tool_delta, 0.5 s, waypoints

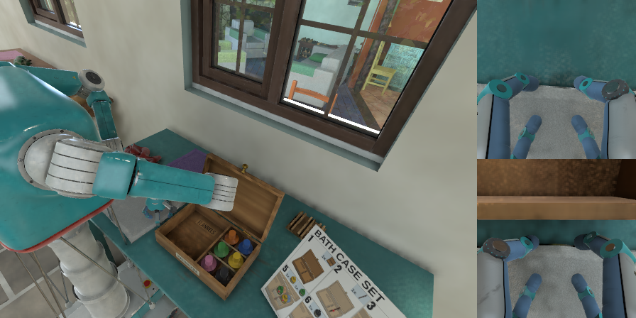R -238 775 592, -1 100 0, -99 -1 -16, 57, tips 0 -35 123, 35 0 123, 0 35 123, -35 0 124. L -436 777 741, 0 100 1, -17 -1 99, 56, tips 0 35 124, 35 0 123, 0 -35 123, -35 0 123. Base. Camera 811, 6 61 79, 100 -10 0

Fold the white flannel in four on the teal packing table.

R499499518500500500499t500500500i500500500m500500500r500500500 L499502519500500499501t500500499i500500500m500500500r500500500 B500500500
